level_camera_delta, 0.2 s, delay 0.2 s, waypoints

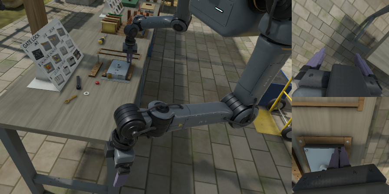R -46 711 1221, 0 100 0, 100 0 7, 8. L -39 582 341, -17 98 -5, -31 0 95, 94. Base. Camera 761, 6 64 76, 100 -10 0

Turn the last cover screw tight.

R500500499499602501492 L500501500500500499500 B500500500
